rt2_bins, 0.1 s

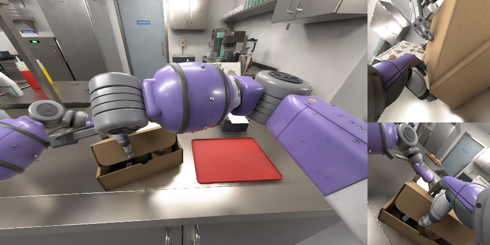R 489 74 1021, 17 4 -99, 96 24 17, 74, tips 15 1 124, 21 90 125, 4 90 125, -12 90 122. L 610 122 942, 17 -32 -93, -10 93 -34, 60, tips 15 -9 124, 21 -85 126, 4 -84 125, -13 -85 121. Base. Head -14 34. Camera 188 -22 1274, 80 -20 -56, -25 -97 0

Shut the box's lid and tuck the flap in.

0 126 128 125 129 123 128 95 128 128 128 128 127 128 128 128 128 128 125 128 128 128 128 128 128 128 94 128 128 128 128 128 128 128 128 128 128 128 128 128 128 128 128 128
